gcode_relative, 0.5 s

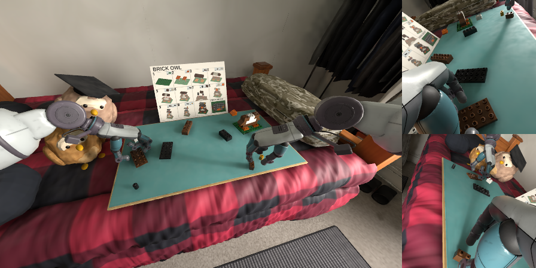R 525 -266 79, 3 8 -100, 38 92 8, 14, tips 21 34 153, 23 82 154, 8 54 93. L 649 194 42, -15 -8 -99, -44 90 0, 31, tips 24 -22 135, 24 -94 138, 8 -54 93. Camera 262 -13 481, 73 -12 -68, -16 -99 0

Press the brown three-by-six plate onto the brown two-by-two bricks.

T1 G91 G1 X0.0 Y-0.1 Z0.0 A0.0 B0.0 C0.0 S14.1
T2 G91 G1 X3.1 Y-2.0 Z-17.2 A0.0 B0.0 C-0.5 S31.7
